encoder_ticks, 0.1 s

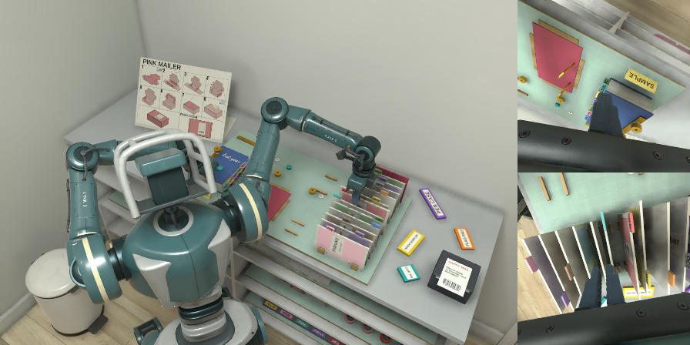R joints 126 35 62 110 -119 -86 0, -9 -583 189, 1 0 -100, 49 -87 0, 9. L joints 117 -10 -100 91 -72 53 -130, 331 -222 146, 9 -41 -91, 76 61 -20, 0. Torso joints 267. Base. Camera -722 157 1233, 64 -34 -69, -47 -88 1
3481,2446,2754,3295,696,1074,2047,9,3382,1937,912,3084,1230,2649,572,0,267,0,0,2048

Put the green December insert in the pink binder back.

3480,2450,2759,3298,700,1080,2044,9,3382,1938,912,3084,1231,2650,572,0,267,0,0,2048
